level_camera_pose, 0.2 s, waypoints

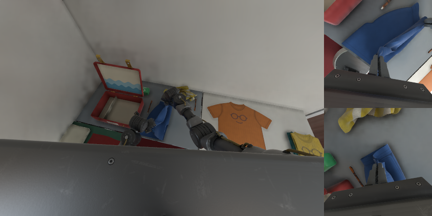R 42 759 460, -10 97 23, 85 20 -49, 3. L -77 720 251, 21 95 25, 90 -28 33, 4. Base. Head 3 61. Camera 827, 0 88 48, 100 0 0
R510690365490597523585520451003 L481680313521595525590472533004 B500500500 E500500

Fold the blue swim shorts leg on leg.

R509691366491597523582520446002 L477684314519595523587473542006
